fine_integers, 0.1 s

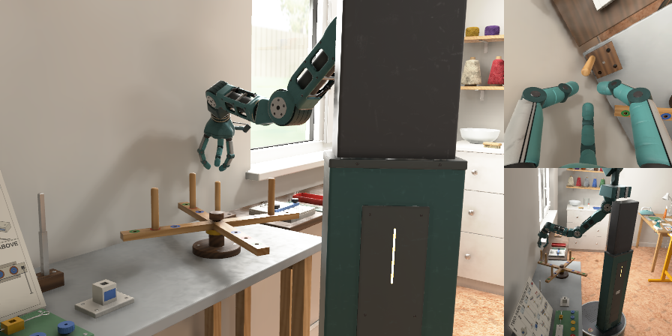R 512 394 176, 14 12 -98, -99 7 -13, 32, tips 0 -24 152, 21 12 152, -21 12 152. Base. Camera -1029 214 412, 99 4 -16, 5 -100 1
51226,39444,17580,-20263,21523,-70,3156,0,-2430,15239,2074,1198,15219,-2077,1199,15231,0,0,0

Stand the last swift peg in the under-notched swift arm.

52993,39035,13268,-20119,21550,-121,3139,0,-2437,15238,2036,1145,15230,-2110,1245,15221,-23,0,1
